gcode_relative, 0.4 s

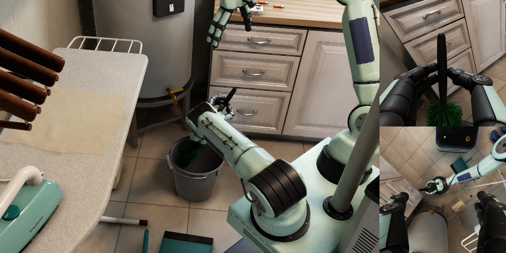R 605 -134 1017, 0 0 -100, 0 100 0, 152, tips 0 -92 177, 15 90 178, -15 90 178. L 726 -284 544, 40 -90 -15, -88 -34 -33, 16, tips 0 19 176, 15 -19 178, -15 -19 178. Camera -305 878 1752, 55 -51 -66, -65 -76 4

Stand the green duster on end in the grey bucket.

T1 G91 G1 X-0.5 Y0.4 Z-35.1
T2 G91 G1 X-0.1 Y0.2 Z-35.2 A0.0 B0.0 C0.0 S0.8
